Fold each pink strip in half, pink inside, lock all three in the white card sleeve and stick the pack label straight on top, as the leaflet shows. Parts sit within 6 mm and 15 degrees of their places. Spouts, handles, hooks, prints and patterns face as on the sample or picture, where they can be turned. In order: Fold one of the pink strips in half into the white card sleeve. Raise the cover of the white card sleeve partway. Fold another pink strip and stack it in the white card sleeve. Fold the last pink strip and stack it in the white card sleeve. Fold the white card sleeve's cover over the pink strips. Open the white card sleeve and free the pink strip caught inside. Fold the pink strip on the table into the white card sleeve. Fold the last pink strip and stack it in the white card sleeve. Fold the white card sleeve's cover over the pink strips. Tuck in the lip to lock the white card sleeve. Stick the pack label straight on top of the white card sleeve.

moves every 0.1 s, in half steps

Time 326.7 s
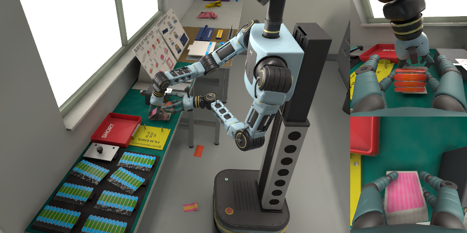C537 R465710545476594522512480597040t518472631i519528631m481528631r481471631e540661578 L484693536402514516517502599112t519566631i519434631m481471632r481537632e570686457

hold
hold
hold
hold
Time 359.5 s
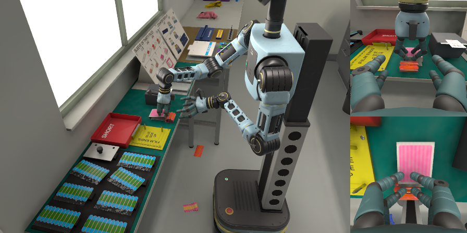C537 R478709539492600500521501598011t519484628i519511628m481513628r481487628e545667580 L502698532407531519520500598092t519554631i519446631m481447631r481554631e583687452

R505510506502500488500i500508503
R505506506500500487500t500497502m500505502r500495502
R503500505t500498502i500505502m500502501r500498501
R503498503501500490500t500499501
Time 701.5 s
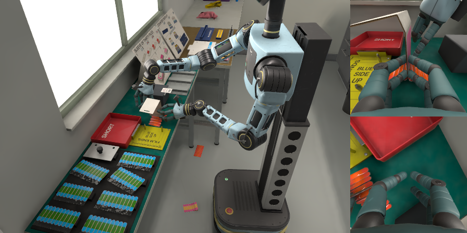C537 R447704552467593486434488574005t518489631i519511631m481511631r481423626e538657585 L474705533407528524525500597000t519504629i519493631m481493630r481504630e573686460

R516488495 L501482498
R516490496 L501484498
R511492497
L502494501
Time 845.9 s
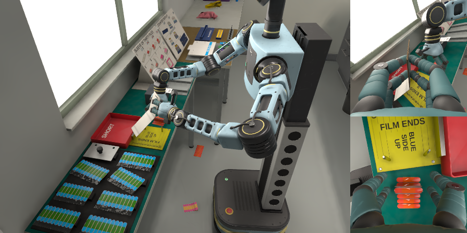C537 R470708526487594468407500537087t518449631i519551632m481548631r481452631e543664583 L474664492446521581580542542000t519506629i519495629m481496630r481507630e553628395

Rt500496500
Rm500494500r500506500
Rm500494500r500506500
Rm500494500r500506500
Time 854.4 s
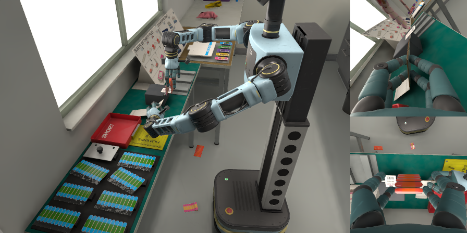C537 R492671557502600500478500402092t518446631i519554632m481539632r481461632e539632615 L468701539500518598563577486000t519506630i519494630m481496630r481508630e521648448

Lt500502500i500498500m500498500r500502500
Lt500504500i500496500m500496500r500504500
Lt500506500i500495500m500492500r500505500
Lt500508501i500494500m500490500r500506500
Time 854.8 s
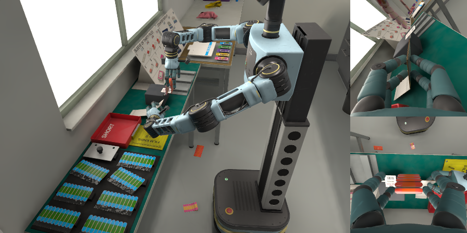C537 R492671557502600500478500402092t518446631i519554632m481539632r481461632e539632615 L468701538500518598563577486003t519510630i519490630m481492630r481512630e521648448

Lt500505501i500495501m500493501r500503501
hold
L502498499496504499500
L499498498489512497500
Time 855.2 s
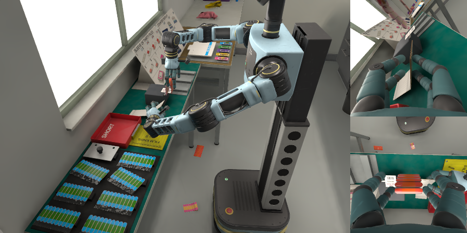C537 R492671557502600500478500402092t518446631i519554632m481539632r481461632e539632615 L468701538500519598563576485013t519515631i519486631m481485631r481515631e521648448

L497498497480522496500
L497500497472528496500
L499504498468528496500
L502508499463524497500
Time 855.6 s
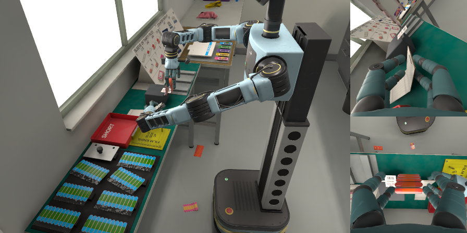C537 R492671557502600500478500402092t518446631i519554632m481539632r481461632e539632615 L468702538514531594561572467013t519515631i519485631m481485631r481515631e519645457

L506514500461518499500
L508518500458512502500
L510522501457506504500
L511522499456500506500
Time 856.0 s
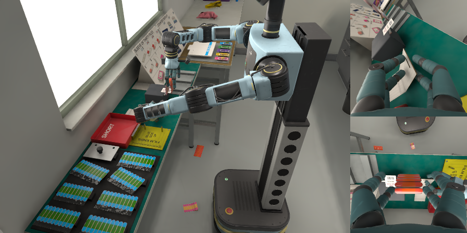C537 R492671557502600500478500402092t518446631i519554632m481539632r481461632e539632615 L469706538522555581557560444013t519515631i519485631m481485631r481515631e518640463

L511522497459492511500
L512518495467488519500
L511514493474484530500
L511508493483484537500
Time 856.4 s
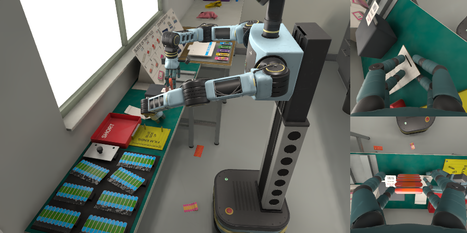C537 R492671557502600500478500402092t518446631i519554632m481539632r481461632e539632615 L470710538512570571555555437013t519515631i519485631m481485631r481515631e515630458

L511504493486486538500
L511500493491488535500
L510498495494492527500
hold
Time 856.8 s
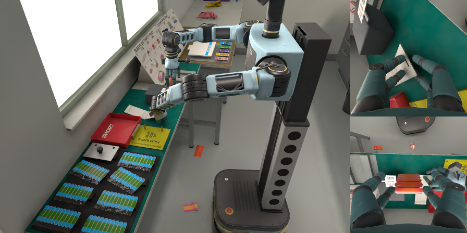C537 R492671557502600500478500402092t518446631i519554632m481539632r481461632e539632615 L470710536492574566548561437013t519515631i519485631m481485631r481515631e514622454

hold
hold
hold
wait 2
Le502510492
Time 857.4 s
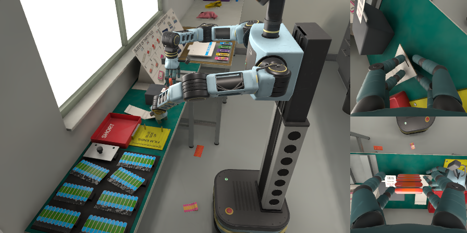C537 R492671557502600500478500402092t518446631i519554632m481539632r481461632e539632615 L471710536489575566547562437013t519515631i519485631m481485631r481515631e514621453

Le502522486
Le504530478
Le506538475
L501500498e508544473
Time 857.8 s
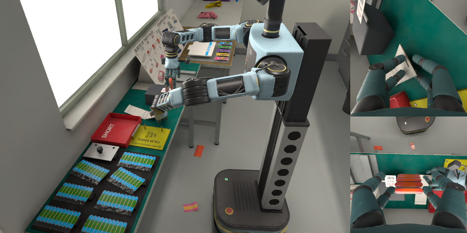C537 R492671557502600500478500402092t518446631i519554632m481539632r481461632e539632615 L471710536490575566547562437013t519515631i519485631m481485631r481515631e514624450

Le511552472
Le516558469
Le519564470
Le522568475
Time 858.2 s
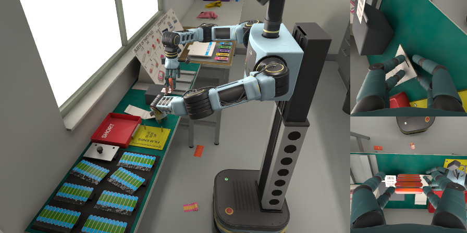C537 R492671557502600500478500402092t518446631i519554632m481539632r481461632e539632615 L471711537490575566547562437013t519515631i519485631m481485631r481515631e516633445

Le527574479
Le532578485
L502498494499498502500e531572488
L503494484496496505500e522542482
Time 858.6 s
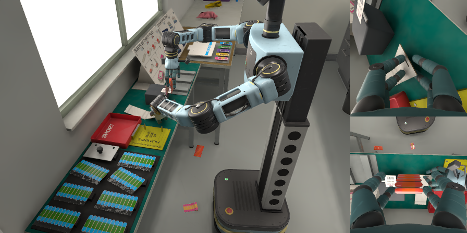C537 R492671557502600500478500402092t518446631i519554632m481539632r481461632e539632615 L471711536490575566547562437013t519515631i519485631m481485631r481515631e521645442

L510486482495496509500e522532475
L515472486489498515500e546574485
L510460486483494520500e577622515
L497450489475490526500e581624550
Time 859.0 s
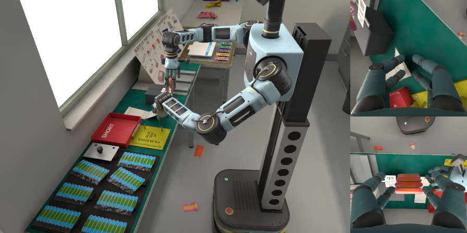C537 R492671557502600500478500402092t518446631i519554632m481539632r481461632e539632615 L473706535483578561542562433013t519515631i519485631m481485631r481515631e527656440

L482448497470486529500e561590573
L473460521471488527500e522540584
R502500501 L469480541475492522500e496508582
L475504542480498517500e490496568
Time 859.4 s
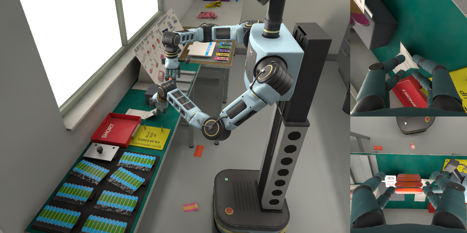C537 R492671557502600500478500402092t518446631i519554632m481539632r481461632e539632615 L468700537468583547538556427013t519515631i519485631m481485631r481515631e534667452

L485522535483500514500
L497534522489500509500
L505538512492500506500
L507536504
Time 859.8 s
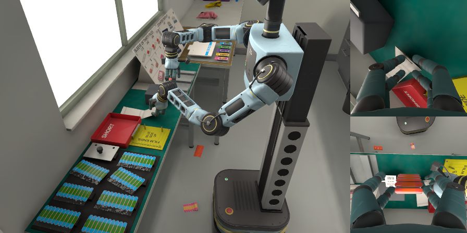C537 R492671557502600500478500402092t518446631i519554632m481539632r481461632e539632615 L467706541464584541536553423013t519515631i519485631m481485631r481515631e534667458

L508534500
L507530498
L509526497r500501500
L516518496t499500500
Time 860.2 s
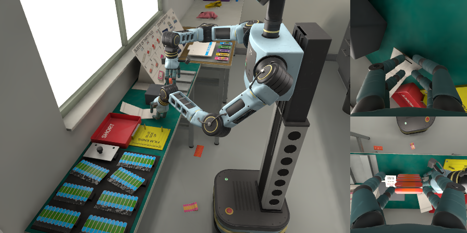C537 R492671557502600500478500402092t518446631i519554632m481539632r481461632e539632615 L468711541464584541535553423014t519515631i519485631m481485631r481514631e535668458

L523510494e518516497
L526502496e521518498
L529498494e523520499
L529498494e521518498
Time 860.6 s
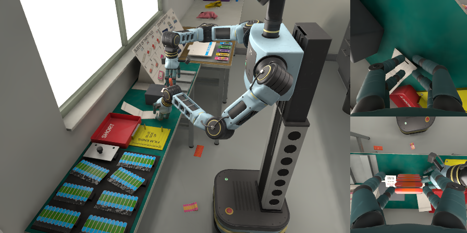C537 R492671557502600500478500402092t518446631i519554632m481539632r481461632e539632615 L472712540464584541535553423014t518515631i519485631m481485631r481515631e539671458

L527498494e520516498
hold
hold
L504500499
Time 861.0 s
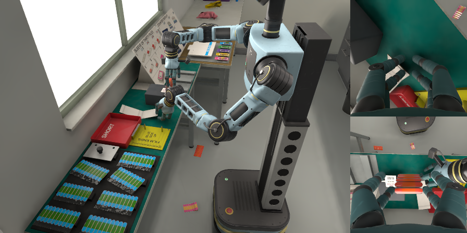C537 R492671557502600500478500402092t518446631i519554632m481539632r481461632e539632615 L474712539464584541535553423014t518515631i519485631m481485631r481515631e541673457

hold
hold
R502498501 L502496499
R504494507 L502486499
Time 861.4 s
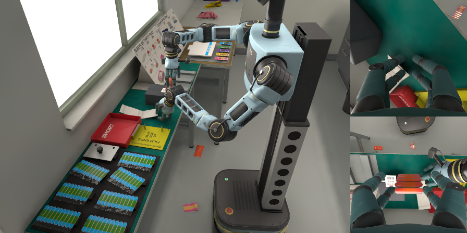C537 R492671558502600500478500402092t518446631i519554632m481539632r481461632e539632615 L474712539464584541535553423014t518515631i519485631m481485631r481515631e541673457

R504490516 L502472499502500501500
R506486523 L502460499504500499500
R505484525 L502454499504500499500
R505482525 L501450498504500499500
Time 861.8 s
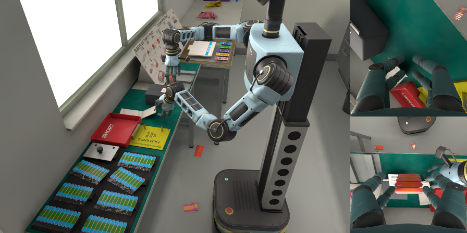C537 R492669561501600500478500402092t518446631i519554632m481539632r481461632e541631617 L475706539464583542536554424014t518515631i519485631m481485631r481515631e541673456

R505482525e511482518 L501450498504500499500
R505484525e513476521 L498448501
R504484526e511476518 L491452503
R505484525e509482513 L474464511
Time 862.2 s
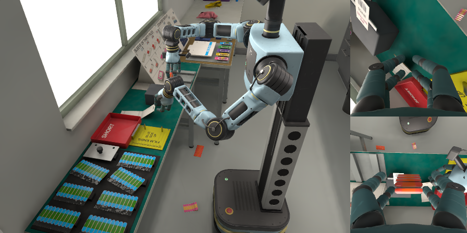C537 R493667565501600500478500402092t518446631i519554632m481539632r481461632e543628620 L474698540464583544536555425014t518515631i519485631m481485631r481515631e539671456

R503484524 L455480516498500501500
R504490516 L443494522
R503494509 L439500523495500503500
L446500519495500503500
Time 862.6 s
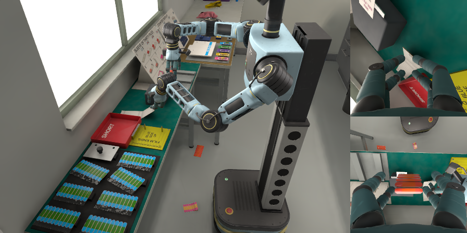C537 R493665569502600500478500402092t518446631i519554632m481539632r481461632e544626622 L464696544464583542535554423014t518515631i519485631m481485631r481515631e534666463

L458500514
L475500507498500501500
hold
L498498499
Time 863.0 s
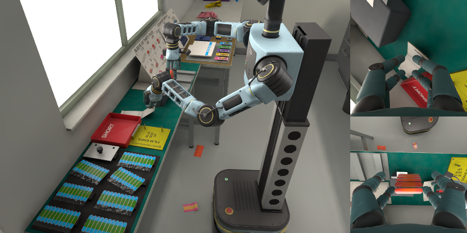C537 R493665569502600500478500402092t518446631i519554632m481539632r481461632e545626622 L459697545464584541535553423014t518515631i519485631m481485631r481515631e531662467

hold
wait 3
R502498494 L501500496
hold
hold
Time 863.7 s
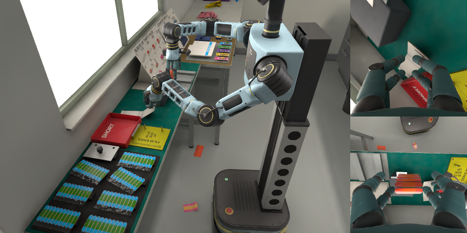C537 R493665568502600500478500402092t518446631i519554632m481539632r481461632e544626622 L459697545464584541535553423014t518515631i519485631m481485631r481515631e531662467

hold
hold
L496512499
L492524498
L492538498
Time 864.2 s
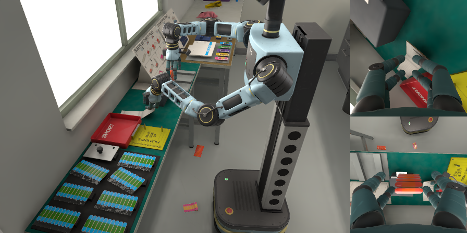C537 R493665568502600500478500402092t518446631i519554632m481539632r481461632e544626622 L458699545464584541535553423014t518515631i519485631m481485631r481515631e531662467

L494542498
L502542499
L511540497
L515536498
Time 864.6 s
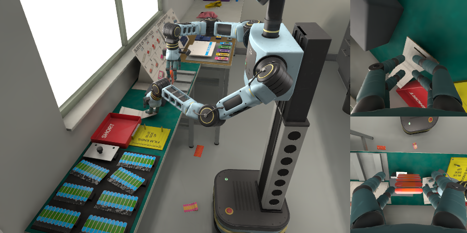C537 R493665568502600500478500402092t518446631i519554632m481539632r481461632e544626622 L458707545464584541535553423014t518515631i519485631m481485631r481515631e532663468

L514532496
L511528497
L509524497
L513516491
